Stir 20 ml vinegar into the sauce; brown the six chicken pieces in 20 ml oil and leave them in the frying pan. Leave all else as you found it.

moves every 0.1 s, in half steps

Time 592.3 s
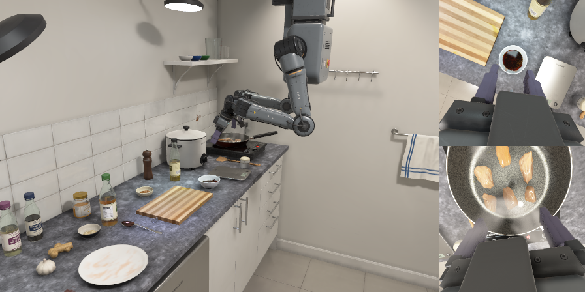C516 R533631825491599504542500591094e610584769 L497614667459591508520500598046e599584634

hold
hold
hold
hold
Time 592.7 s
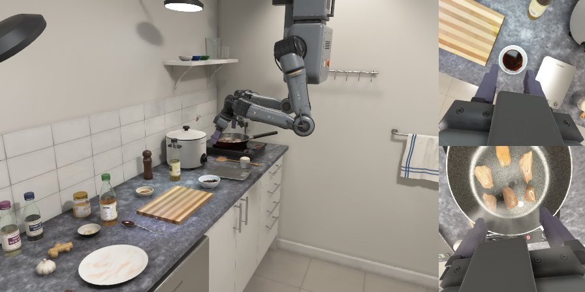C516 R533631825491599504542500591094e610584769 L497614667459591508520500598046e599584634

hold
hold
hold
hold
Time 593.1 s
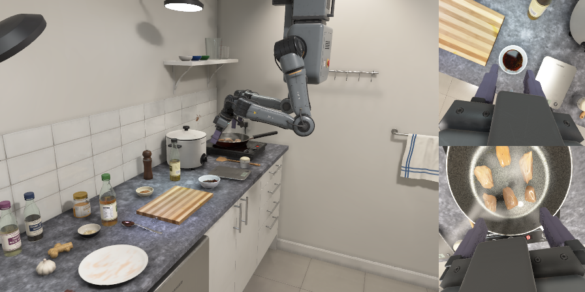C516 R533631825491599504542500591094e610584769 L497614667459591508520500598046e599584634

hold
hold
hold
hold
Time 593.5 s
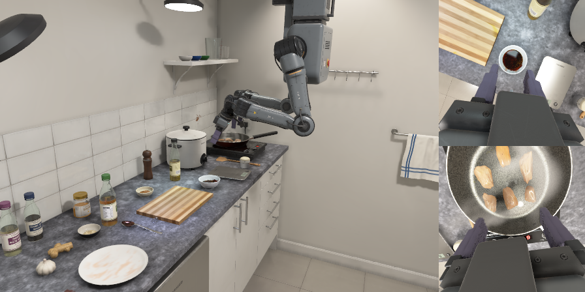C516 R533631825491599504542500591094e610584769 L497614667459591508520500598046e599584634

hold
hold
hold
hold
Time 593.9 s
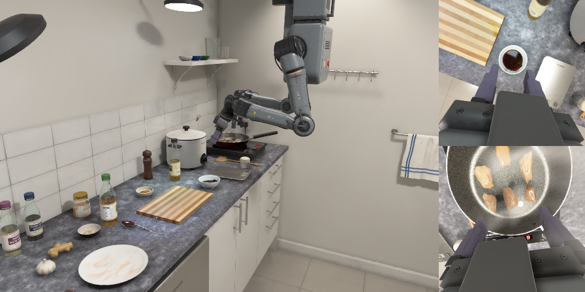C516 R533631825491599504542500591094e610584769 L497614667459591508520500598046e599584634

hold
hold
hold
hold
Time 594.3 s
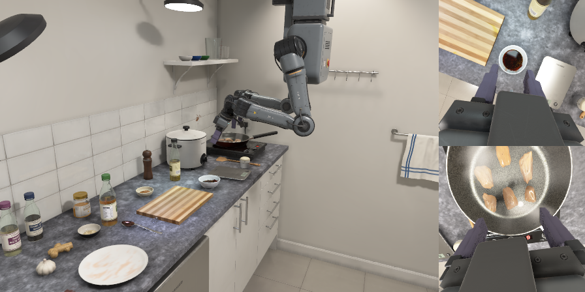C516 R533631825491599504542500591094e610584769 L497614667459591508520500598046e599584634

hold
hold
hold
hold
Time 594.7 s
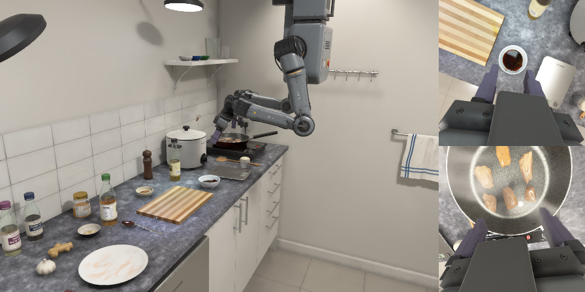C516 R533631825491599504542500591094e610584769 L497614667459591508520500598046e599584634

hold
hold
hold
hold
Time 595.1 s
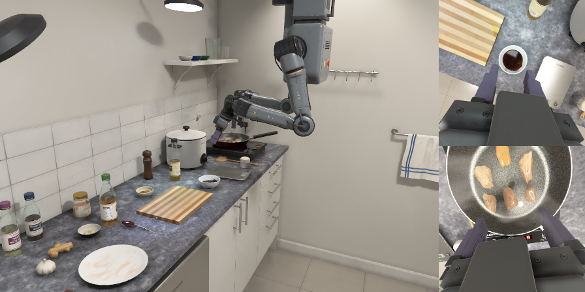C516 R533631825491599504542500591094e610584769 L497614667459591508520500598046e599584634

hold
hold
hold
hold
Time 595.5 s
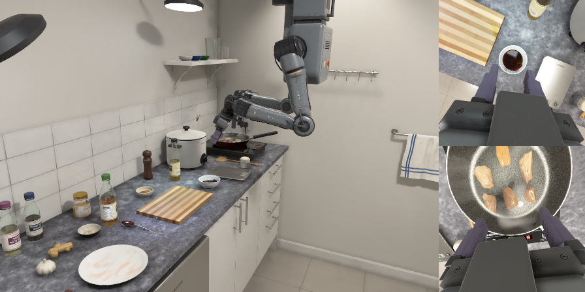C516 R533631825491599504542500591094e610584769 L497614667459591508520500598046e599584634

hold
hold
hold
hold
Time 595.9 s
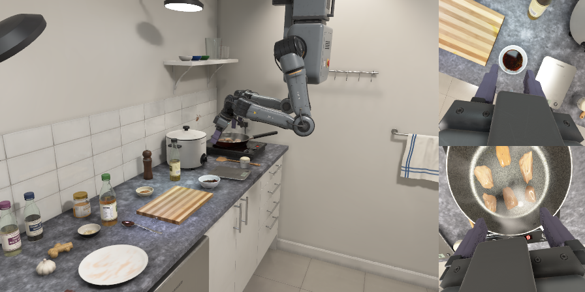C516 R533631825491599504542500591094e610584769 L497614667459591508520500598046e599584634

hold
hold
hold
hold
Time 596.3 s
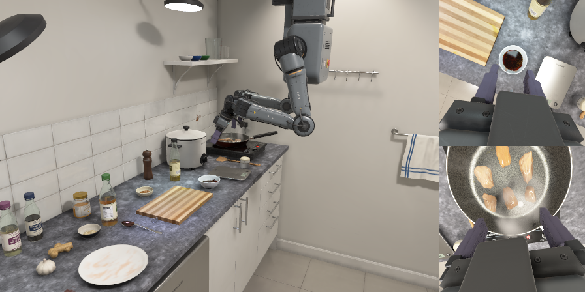C516 R533631825491599504542500591094e610584769 L497614667459591508520500598046e599584634

hold
hold
hold
hold
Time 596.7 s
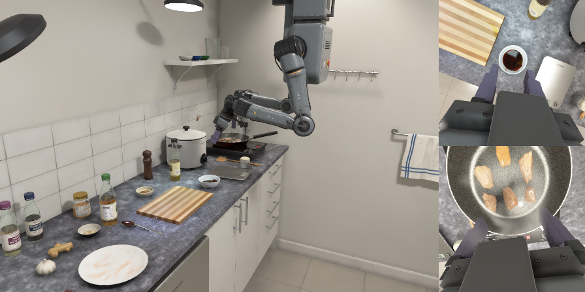C516 R533631825491599504542500591094e610584769 L497614667459591508520500598046e599584634

hold
hold
hold
hold
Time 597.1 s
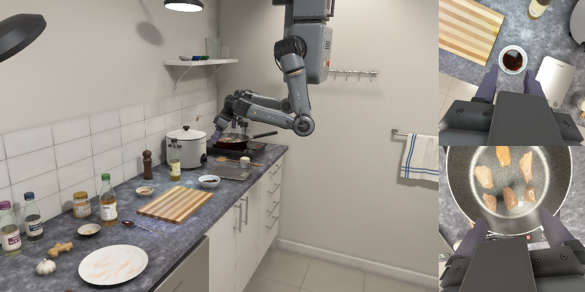C516 R533631825491599504542500591094e610584769 L497614667459591508520500598046e599584634

hold
hold
hold
hold
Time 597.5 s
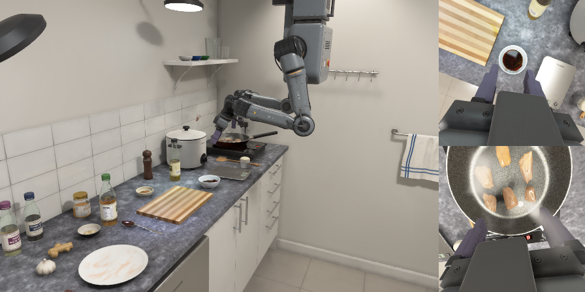C516 R533631825491599504542500591094e610584769 L497614667459591508520500598046e599584634

hold
hold
hold
hold
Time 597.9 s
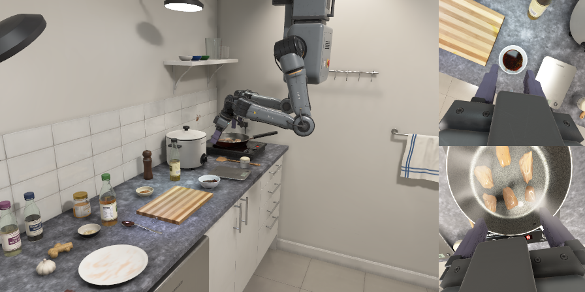C516 R533631825491599504542500591094e610584769 L497614667459591508520500598046e599584634

hold
hold
hold
hold
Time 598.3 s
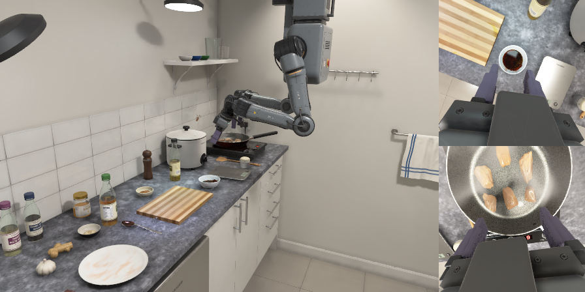C516 R533631825491599504542500591094e610584769 L497614667459591508520500598046e599584634

hold
hold
hold
hold
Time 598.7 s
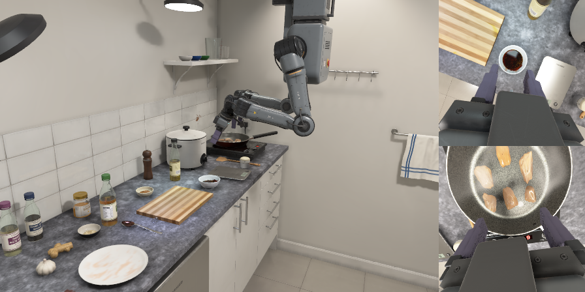C516 R533631825491599504542500591094e610584769 L497614667459591508520500598046e599584634

hold
hold
hold
hold
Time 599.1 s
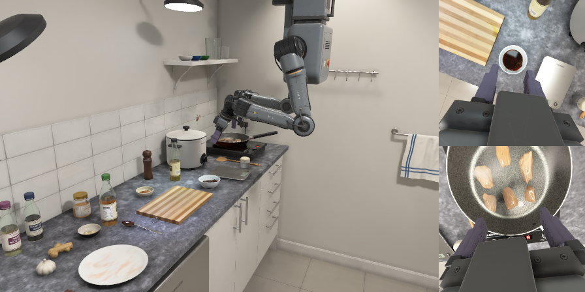C516 R533631825491599504542500591094e610584769 L497614667459591508520500598046e599584634

hold
hold
hold
hold
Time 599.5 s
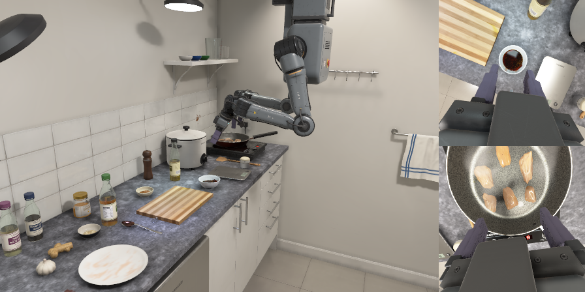C516 R533631825491599504542500591094e610584769 L497614667459591508520500598046e599584634

hold
hold
hold
hold
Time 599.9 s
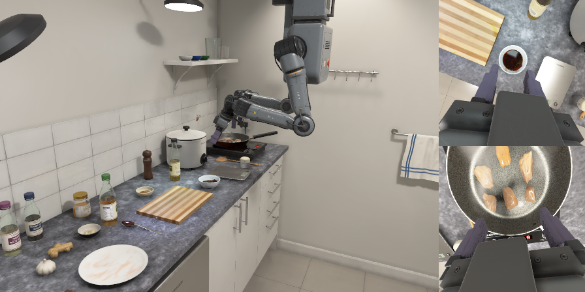C516 R533631825491599504542500591094e610584769 L497614667459591508520500598046e599584634

hold
hold
hold
hold
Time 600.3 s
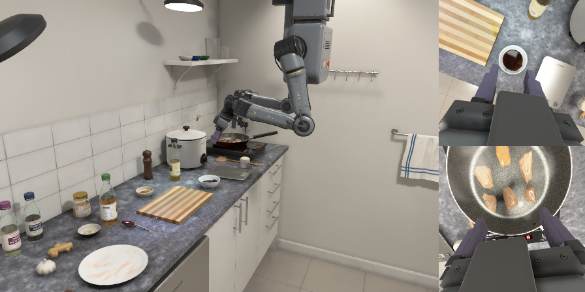C516 R533631825491599504542500591094e610584769 L497614667459591508520500598046e599584634

hold
hold
hold
hold
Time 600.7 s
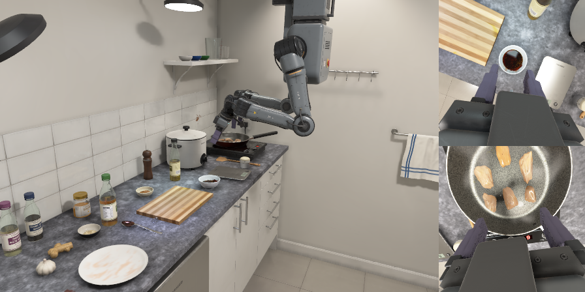C516 R533631825491599504542500591094e610584769 L497614667459591508520500598046e599584634

hold
hold
hold
hold
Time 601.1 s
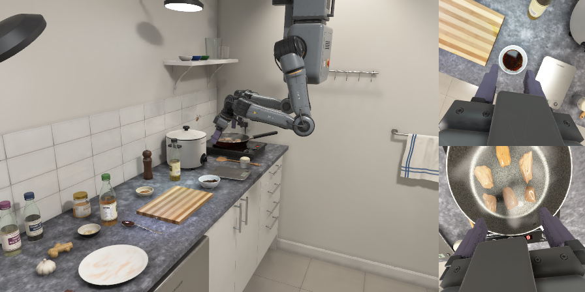C516 R533631825491599504542500591094e610584769 L497614667459591508520500598046e599584634

hold
hold
hold
hold
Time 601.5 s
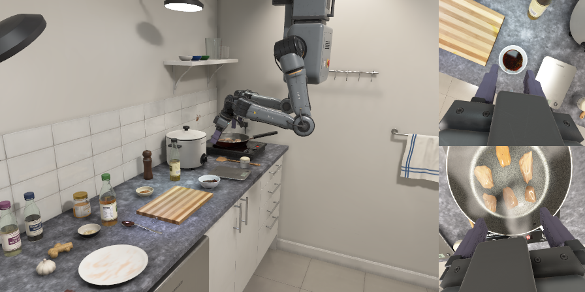C516 R533631825491599504542500591094e610584769 L497614667459591508520500598046e599584634

hold
hold
hold
hold
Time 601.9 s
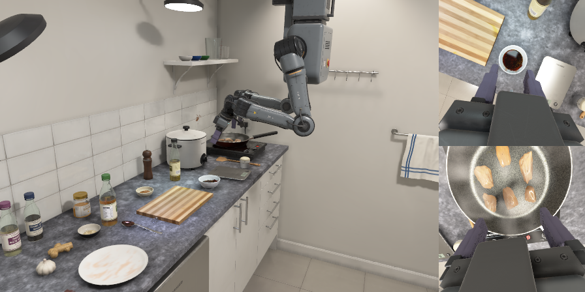C516 R533631825491599504542500591094e610584769 L497614667459591508520500598046e599584634

hold
hold
hold
hold
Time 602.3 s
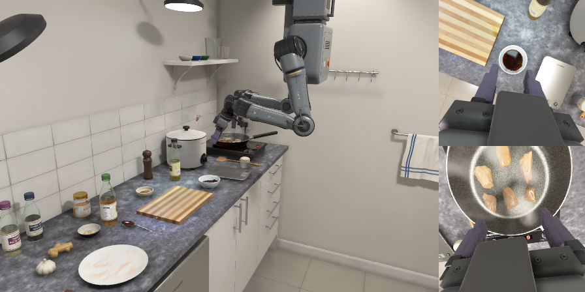C516 R533631825491599504542500591094e610584769 L497614667459591508520500598046e599584634

hold
hold
hold
hold
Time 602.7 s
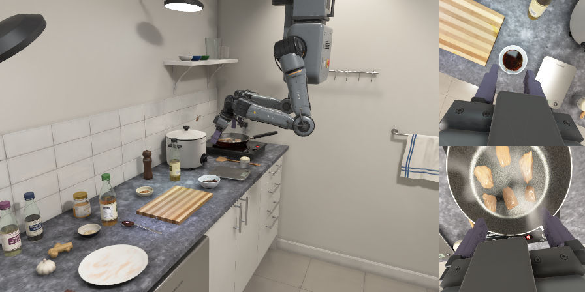C516 R533631825491599504542500591094e610584769 L497614667459591508520500598046e599584634

hold
hold
hold
hold
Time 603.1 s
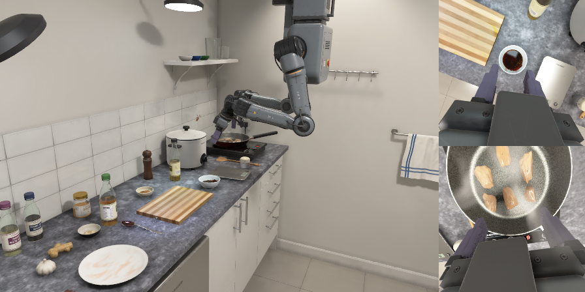C516 R533631825491599504542500591094e610584769 L497614667459591508520500598046e599584634

hold
hold
hold
hold
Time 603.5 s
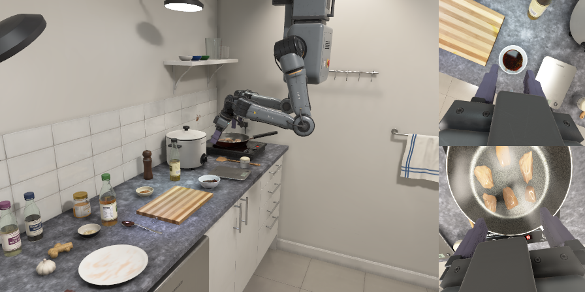C516 R533631825491599504542500591094e610584769 L497614667459591508520500598046e599584634

hold
hold
hold
hold
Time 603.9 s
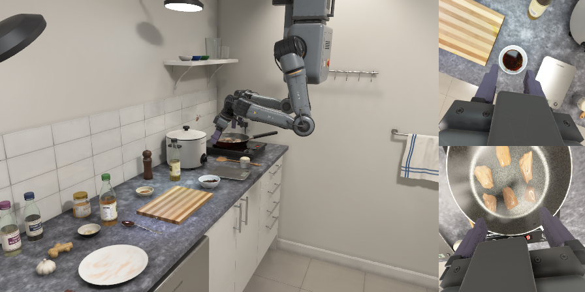C516 R533631825491599504542500591094e610584769 L497614667459591508520500598046e599584634

hold
hold
hold
hold
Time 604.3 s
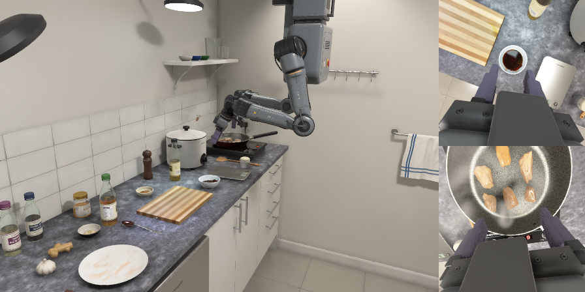C516 R533631825491599504542500591094e610584769 L497614667459591508520500598046e599584634

hold
hold
hold
hold
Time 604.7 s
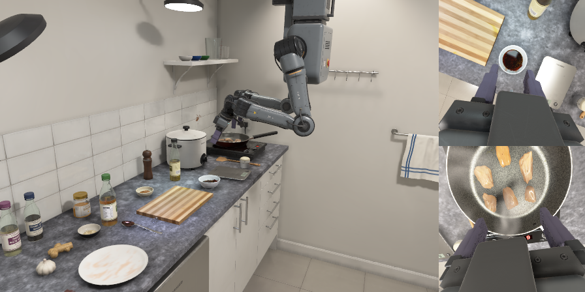C516 R533631825491599504542500591094e610584769 L497614667459591508520500598046e599584634

hold
hold
hold
hold
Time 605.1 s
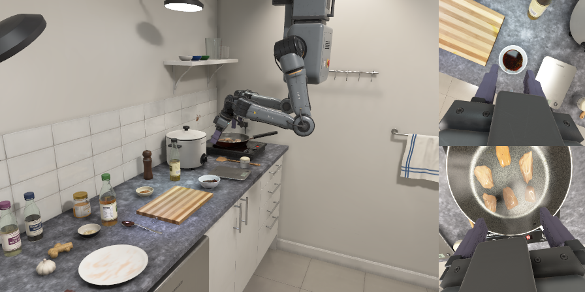C516 R533631825491599504542500591094e610584769 L497614667459591508520500598046e599584634

hold
hold
hold
hold
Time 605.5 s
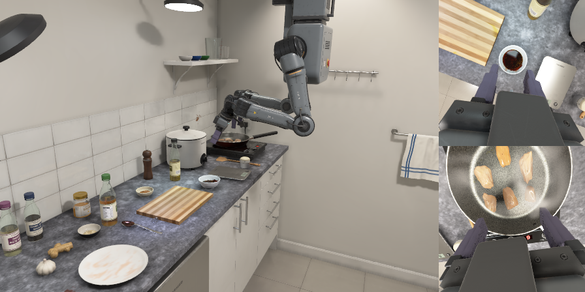C516 R533631825491599504542500591094e610584769 L497614667459591508520500598046e599584634

hold
hold
hold
hold
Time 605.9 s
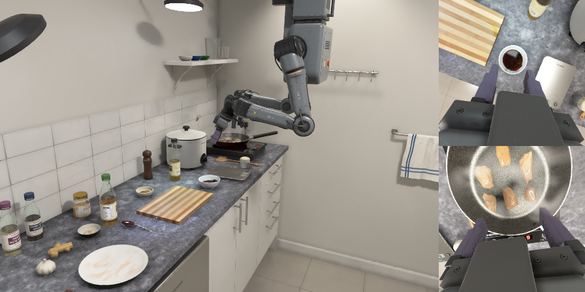C516 R533631825491599504542500591094e610584769 L497614667459591508520500598046e599584634

hold
hold
hold
hold
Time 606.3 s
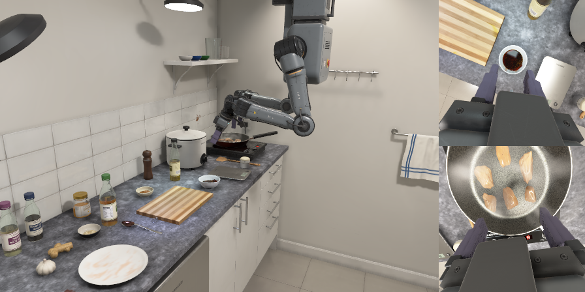C516 R533631825491599504542500591094e610584769 L497614667459591508520500598046e599584634

hold
hold
hold
hold
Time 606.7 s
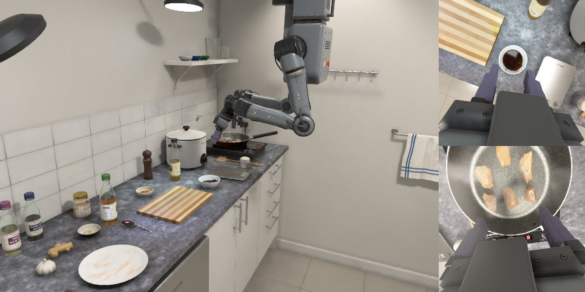C516 R533631825491599504542500591094e610584769 L497614667459591508520500598046e599584634

hold
hold
hold
hold
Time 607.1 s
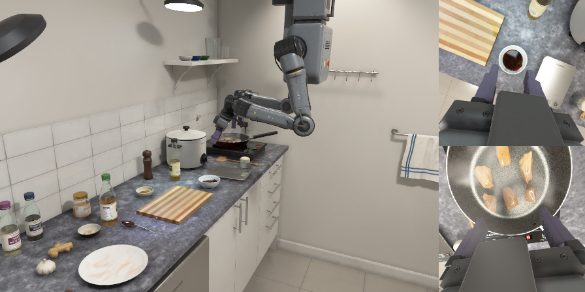C516 R533631825491599504542500591094e610584769 L497614667459591508520500598046e599584634

hold
hold
hold
hold
